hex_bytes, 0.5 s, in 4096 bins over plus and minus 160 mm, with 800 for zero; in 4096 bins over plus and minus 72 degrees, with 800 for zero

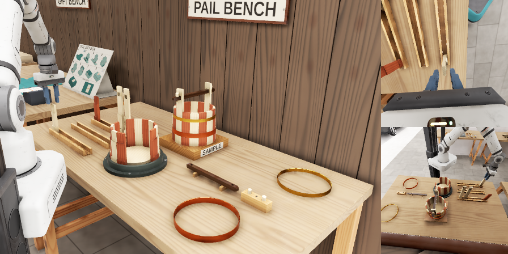R -578 394 1370, 0 100 1, -73 1 -69, 28. Base. Camera 547, 0 35 94, 100 -1 0

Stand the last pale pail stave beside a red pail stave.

8087FC99C800800800FFF800800800
